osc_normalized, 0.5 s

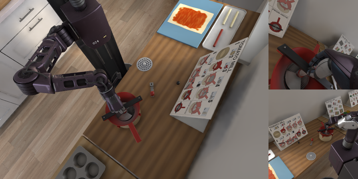R 514 -119 152, 1 -1 -100, 99 -12 1, 11, tips 13 27 105, 20 50 105, 5 51 105, -8 34 56, -18 33 50. Base. Camera 782 -94 883, -39 10 -92, 56 82 -14

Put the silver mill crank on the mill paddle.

[0.006, 0.001, 0.052, 0.000, 0.000, 0.000, 0.67, 0.000, 0.006, -0.006, -0.003, -0.019, -0.006, 0.000, -0.008, -0.007, 0.000, 0.000, 0.000, 0.000, 0.000, 0.000, 0.000, 0.000, 0.000]
